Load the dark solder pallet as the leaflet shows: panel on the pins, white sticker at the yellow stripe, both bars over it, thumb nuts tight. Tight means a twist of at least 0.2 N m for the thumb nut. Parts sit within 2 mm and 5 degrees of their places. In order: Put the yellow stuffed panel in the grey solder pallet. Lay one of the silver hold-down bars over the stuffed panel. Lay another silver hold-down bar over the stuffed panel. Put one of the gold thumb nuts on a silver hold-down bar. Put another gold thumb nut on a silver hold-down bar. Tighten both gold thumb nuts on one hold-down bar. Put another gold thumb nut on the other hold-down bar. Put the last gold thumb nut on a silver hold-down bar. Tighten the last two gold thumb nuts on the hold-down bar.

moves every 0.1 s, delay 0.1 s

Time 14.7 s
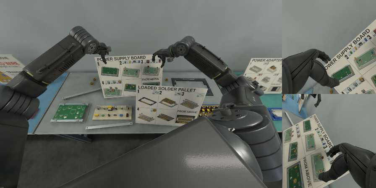C556 R527598378489599512432483571059t513504605i520575605m505575605r491534555l482533550e601576304 L448583370500599517506517402058t513496604i520425606m505425605r492466556l482467550e409558278

B474457447
B469451438
B466446432
B463443427
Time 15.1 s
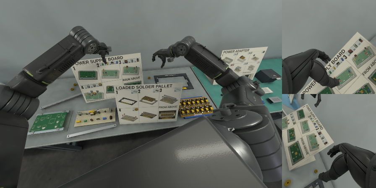C556 R527598377488599512432483571059t513504605i520575605m505575605r491534555l482533550e599576303 L448583370499599517506517402058t513496604i520425606m505425605r492466556l482467550e407558277

B462441425
B461441425
B463443427
B465446431
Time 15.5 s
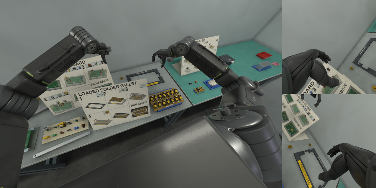C556 R526598377488598512432483571059t513504605i520575605m505575605r491534555l482533550e599576303 L447583370499599517506517402058t513496604i520425606m505425605r492466556l482467550e406558277

B469451438
B473457446
B478465456
B484474467
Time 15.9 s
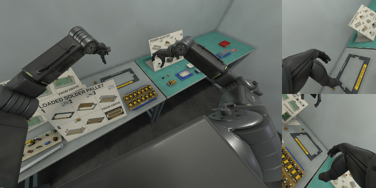C556 R525598378487598512432482571059t513504605i520575605m505575605r491534555l482533550e597576304 L446583370499599517506517402058t513496604i520425606m505425605r492466556l482467550e405558277

B490483480
hold
hold
hold
